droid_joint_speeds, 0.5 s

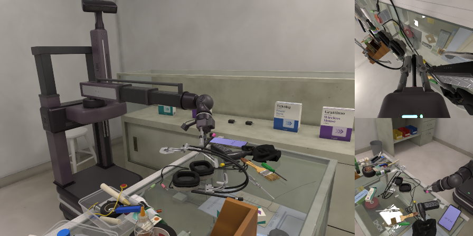R joints 1 195 185 -43 -68 1, 980 -139 60, 36 -64 -68, 4 74 -67, 10. Torso joints 444. Camera 1438 -846 396, -61 75 -26, 78 63 -3

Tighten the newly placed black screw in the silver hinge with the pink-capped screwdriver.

[0.00, 0.000, 0.000, -0.03, 0.01, 1.76, 1.00, 0.001]
